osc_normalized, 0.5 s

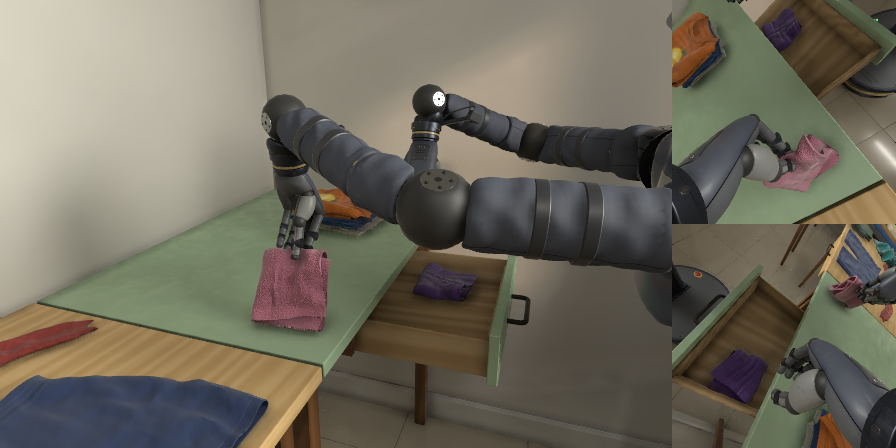R 514 -217 901, -2 -31 -95, 5 95 -31, 24, tips 15 27 125, 20 66 126, 4 67 126, -13 67 121, -27 69 109. L 649 153 905, 1 50 -87, 1 87 50, 4, tips 15 -34 126, 22 -52 126, 6 -54 127, -12 -47 122, -28 -49 110. Base. Camera 284 823 1201, 38 -87 -31, -92 -39 -4

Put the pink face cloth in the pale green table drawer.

[0.000, 0.000, 0.000, 0.000, 0.000, 0.000, 0.50, 0.000, 0.000, 0.000, 0.000, 0.000, 0.000, 0.000, 0.000, 0.000, 0.000, 0.000, 0.000, 0.000, 0.000, 0.000, -0.122, 0.023, 0.292, 0.000, 0.000, 0.000, 1.00, 0.000, 0.000, 0.000, 0.000, 0.000, 0.000, 0.000, 0.000, 0.000, 0.000, 0.000, 0.000, 0.000, 0.000, 0.000, 0.000, 0.000, 0.000]
